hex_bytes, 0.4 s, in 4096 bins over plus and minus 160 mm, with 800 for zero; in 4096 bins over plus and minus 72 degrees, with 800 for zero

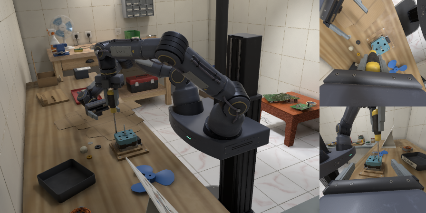R -278 509 1179, 65 7 -76, -76 0 -65, 110. L -224 413 1073, 0 100 1, 97 0 -23, 29. Base. Camera 640, -2 38 92, 100 5 0

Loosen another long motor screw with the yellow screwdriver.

8008008008008008000007F47F88008087F8248FFF800800800
